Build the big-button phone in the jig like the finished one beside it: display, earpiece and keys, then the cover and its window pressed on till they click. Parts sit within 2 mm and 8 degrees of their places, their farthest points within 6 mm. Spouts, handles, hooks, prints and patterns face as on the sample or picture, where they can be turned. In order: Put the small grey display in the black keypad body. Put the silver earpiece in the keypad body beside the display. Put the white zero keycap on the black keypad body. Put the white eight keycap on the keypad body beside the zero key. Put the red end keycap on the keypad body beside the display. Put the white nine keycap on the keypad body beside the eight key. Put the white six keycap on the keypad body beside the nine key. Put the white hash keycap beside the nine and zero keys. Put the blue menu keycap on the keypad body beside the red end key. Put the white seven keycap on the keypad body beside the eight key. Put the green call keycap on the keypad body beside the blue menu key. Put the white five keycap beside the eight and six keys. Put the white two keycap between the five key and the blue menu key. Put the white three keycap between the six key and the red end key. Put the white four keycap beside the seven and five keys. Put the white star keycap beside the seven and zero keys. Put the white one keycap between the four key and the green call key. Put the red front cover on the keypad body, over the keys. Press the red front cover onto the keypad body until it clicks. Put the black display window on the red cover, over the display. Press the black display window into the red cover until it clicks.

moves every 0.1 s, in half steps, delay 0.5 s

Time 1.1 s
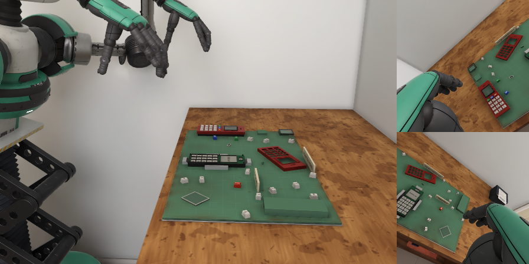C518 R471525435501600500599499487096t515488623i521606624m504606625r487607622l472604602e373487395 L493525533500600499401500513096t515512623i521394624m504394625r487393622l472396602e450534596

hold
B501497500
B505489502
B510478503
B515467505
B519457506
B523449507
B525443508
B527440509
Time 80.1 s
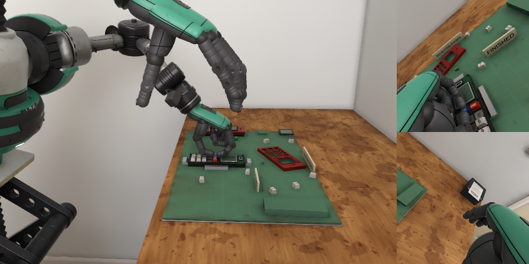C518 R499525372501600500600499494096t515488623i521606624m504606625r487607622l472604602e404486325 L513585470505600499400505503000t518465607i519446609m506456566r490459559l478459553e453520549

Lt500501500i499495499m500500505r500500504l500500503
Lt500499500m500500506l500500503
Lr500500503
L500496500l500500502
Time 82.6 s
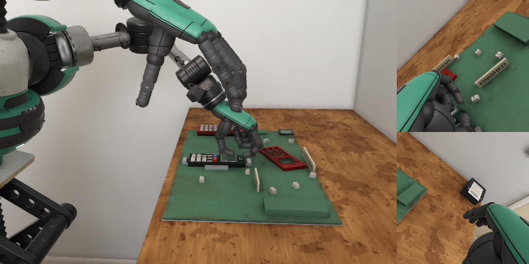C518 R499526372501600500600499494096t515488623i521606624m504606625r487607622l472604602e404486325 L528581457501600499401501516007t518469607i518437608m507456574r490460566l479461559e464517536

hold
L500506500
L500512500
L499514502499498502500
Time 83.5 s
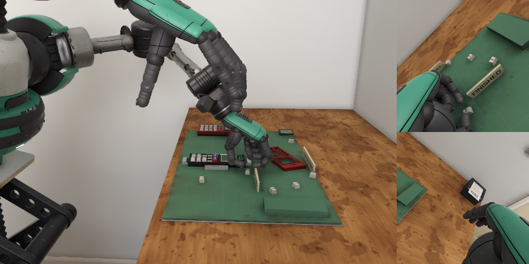C518 R499526372501600500600499494096t515488623i521606624m504606625r487607622l472604602e404486325 L531586454500600499402500518007t518469607i518437608m507456574r490460566l479461559e466520533

Lt500495500i500505500
Li500505500
Li501505500
Li501505500
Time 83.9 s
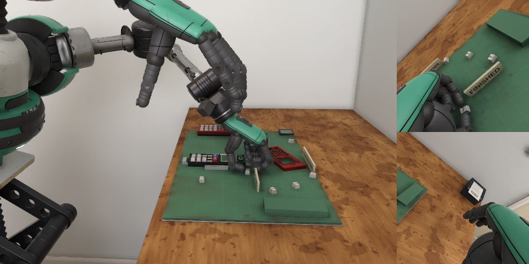C518 R499525371501600500600499494096t515488623i521606624m504606625r487607622l472604602e404487325 L531588454500600499402500518007t518469607i518437608m507456574r490460566l479461559e467519532

Lt500499500i501505500
Lt500501499i500501499m500500499
Lt500499498i500501498m500500497r500500497l500500498
L500498500
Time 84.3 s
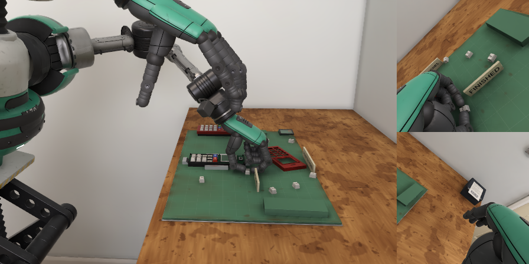C518 R499525372501600500600499494096t515488623i521606624m504606625r487607622l472604602e404487325 L531588454500600499402500518000t518464607i518443608m507456574r490460566l479461559e467520532

L500492500t500496499i500503499m500500497r500500497l500500497
L499484502m500500497r500500497
L490474508502500501500m500500497l500500498
L482470514501498503500i501504498m500500497r500499498l500499498
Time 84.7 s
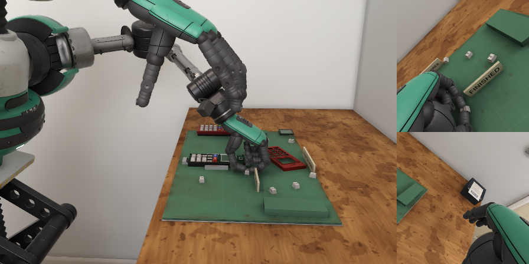C518 R499526372501600500600499494096t515488623i521606624m504606625r487607622l472604602e404487325 L531588454500600499402500518000t517465606i519445608m507456573r490460565l479461559e467520532

L469472523501494506500t501497498m500500497r499499498
L458478533501492506500l500499499
L449486541502490508500
L442494544502490508500e467492541
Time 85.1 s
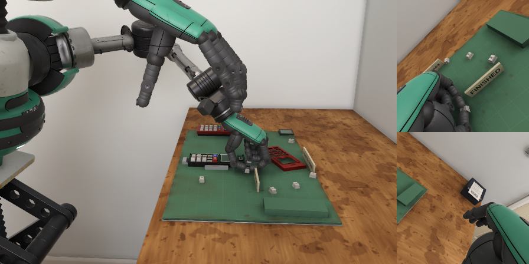C518 R499526372501600500600499494096t515488623i521606624m504606625r487607622l472604602e404487325 L531586455500600499402500518000t517465606i519444608m507456570r490460561l479461556e466518533

L439498545501490510500e465494542
L440500547501490510500e463498541
L445504543501490510500
L452506539502492508500
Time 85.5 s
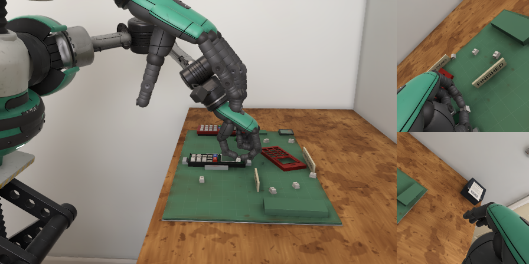C518 R499526372501600500600499494096t515488623i521606624m504606625r487607622l472604602e404487325 L522580461496600500401496513000t518465606i519445608m507456566r490459559l478460554e461517540

L464506527503494507500
L474506519501496506500
L488504509
hold
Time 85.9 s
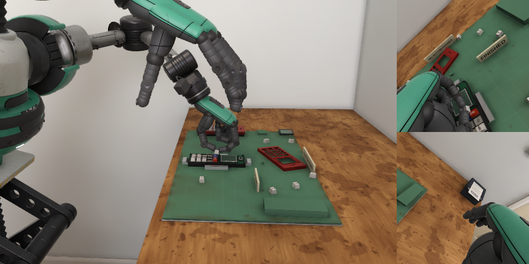C518 R499526372501600500600499494096t515488623i521606624m504606625r487607622l472604602e404487325 L509581470490599499401490505000t518465606i519445608m507456566r490459559l478460554e453516549

L500500500
hold
L500500500501500498500
L499502502500500493500
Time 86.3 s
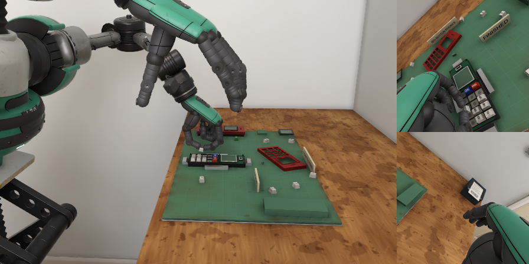C518 R499525372501600500600499494096t515488623i521606624m504606625r487607622l472604602e404487325 L504582475486599500401486502000t518465606i519445608m507456566r490459559l478460554e450517552

L498506503498500487500
L496508502497500489500
L497510501
L500510500
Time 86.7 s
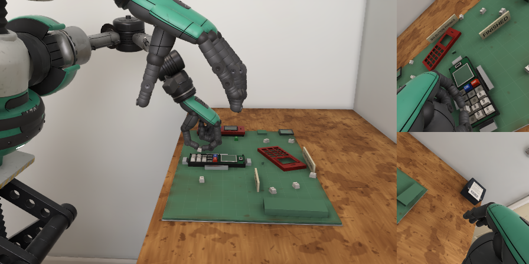C518 R499525372501600500600499494096t515488623i521606624m504606625r487607622l472604602e404487325 L504582475486599500401486502000t518465606i519445608m507456566r490459559l478460554e450517552

L500510500
L500508500
hold
hold
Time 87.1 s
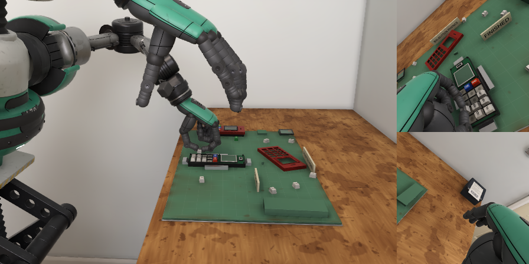C518 R499525372501600500600499494096t515488623i521606624m504606625r487607622l472604602e404487325 L503584475493600499400493502000t518465606i519445608m507456566r490459559l478460554e448519554

L498500499t500498499i500503498
Lt500499500i500501500
Lt500501500i500499500
L500500500i500498500
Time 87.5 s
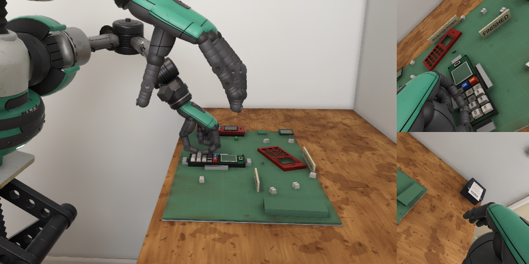C518 R499525372501600500600499494096t515488623i521606624m504606625r487607622l472604602e404487325 L504585475493600499400493502000t518465606i519445608m507456566r490459559l478460554e448520554

Lt500502500i500498500
Lt500503500i500497500
Li500496500m500500502r500500501l500500501
Lt500500501m500500504r500501503l500500502
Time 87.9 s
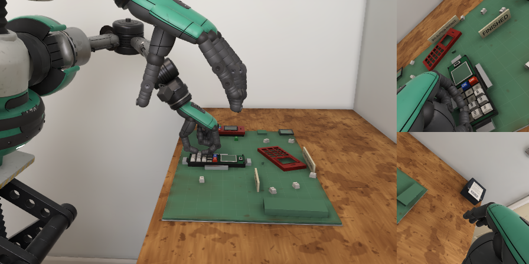C518 R499526372501600500600499494096t515488623i521606624m504606625r487607622l472604602e404487325 L503585475493600499400493502000t518465606i519445608m507456566r490459559l478460554e448520553

Lt500499500i499498500m500500504
L500496500r500500502l500500502
L500494500i499499500r500500502
L500494500i500499500
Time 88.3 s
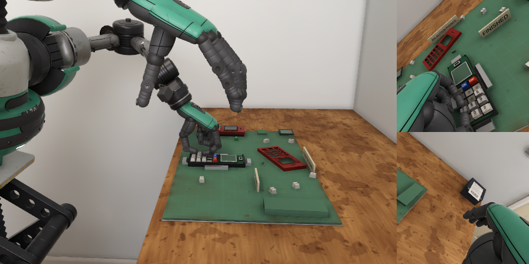C518 R499525372501600500600499494096t515488623i521606624m504606625r487607622l472604602e404487325 L504586475493600499400493502004t518468606i519441608m507456567r490459560l478460554e449520553

Lm500500502r500500502l501500501
Lr500500502
Lm499500502
L500498500m499500502l500501501
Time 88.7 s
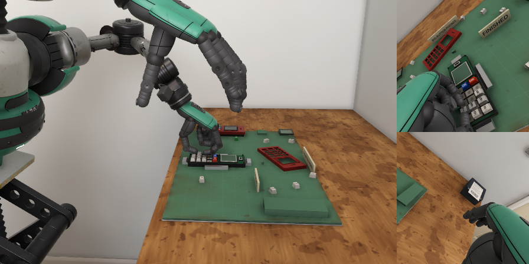C518 R499525372501600500600499494096t515488623i521606624m504606625r487607622l472604602e404487325 L504585475493600499400493502004t518467606i518439608m507456571r490459563l478460557e448519553

L500492500r500500501
L501484503m500500501
L506480509l501500501
L513480517499500497500t500502500i500498500e486492510
Re500500500 L523488531e480494513
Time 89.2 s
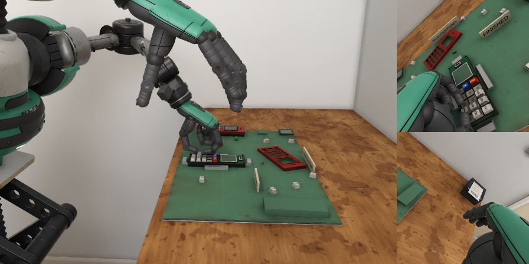C518 R499525372501600500600499494096t515488623i521606624m504606625r487607622l472604602e404487325 L504585475493600499400493502005t518467606i518439608m506456573r490460565l478460558e448519553

L531496545501502498500
L541496556502502497500
L544502562500502496500
L549500568500504496500
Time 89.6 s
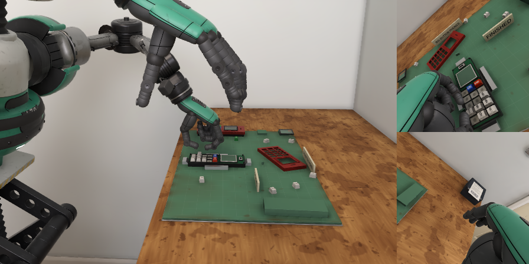C518 R499526372501600500600499494096t515488623i521606624m504606625r487607622l472604602e404487325 L505581477494600499400494502006t518468606i518437608m506456574r490460566l479461559e447518555

L552500572500504496500
L551500569500502496500
L548500567500502496500
L543506560500502496500
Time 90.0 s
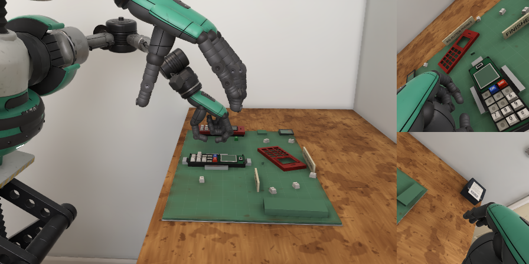C518 R499526372501600500600499494096t515488623i521606624m504606625r487607622l472604602e404487325 L514581489496600499400496504007t518469606i518437608m506456574r490460566l479460559e441519558

L537514551500502496500e492500505
L526518537
L517516525
L509510512
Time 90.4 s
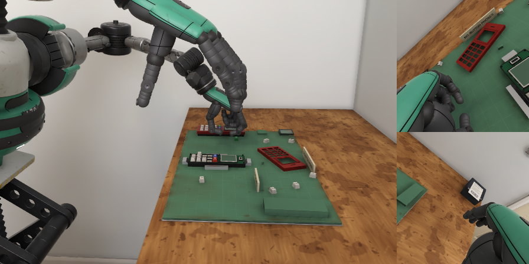C518 R499525372501600500600499494096t515488623i521606624m504606625r487607622l472604602e404487325 L524581504499600500400499506007t518469606i518437608m506456574r490460566l479460559e437522561

hold
hold
hold
hold
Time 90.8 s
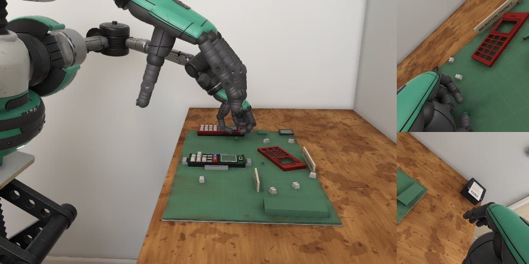C518 R499526372501600500600499494096t515488623i521606624m504606625r487607622l472604602e404487325 L529584511500600500400500507007t518469606i518437608m506456574r490460566l479460559e436522562

L499500502
L498502503
L499506506
L500510504
L499512502
L500512500
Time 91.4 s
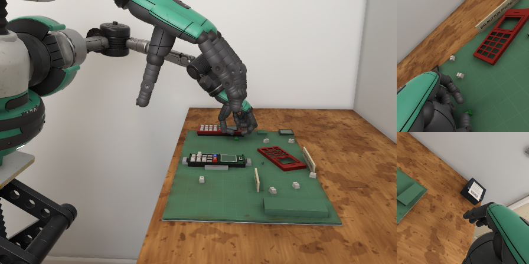C518 R499525372501600500600499494096t515488623i521606624m504606625r487607622l472604602e404487325 L530584512501600500400501507007t518469606i518437608m506456574r490460566l479460559e436522562

L500508500498500499500
L500504500
hold
L499502502
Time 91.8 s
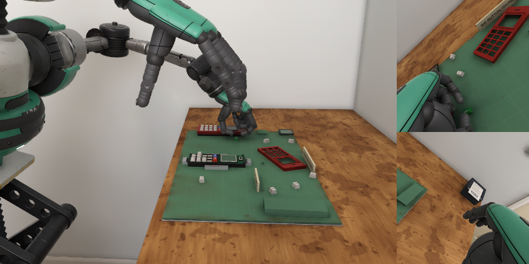C518 R499525372501600500600499494096t515488623i521606624m504606625r487607622l472604602e404487325 L530586512501600500400501507007t518469606i518437608m506456574r490460566l479460559e436523562

Lt500497500i500503500
L500500500t500495500i500505500
Li500505500
Li500505500
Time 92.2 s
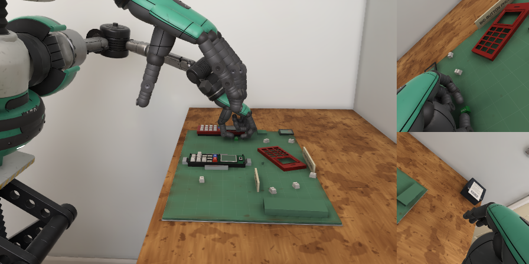C518 R499525372501600500600499494096t515488623i521606624m504606625r487607622l472604602e404487325 L530588512501600499400501507007t518469606i518437608m506456574r490460566l479460559e436523562

Li501505500
Lt500499500i501505500
Lt500502500i500501499
Lt500500499i500502498m500500499r500500499l500500499
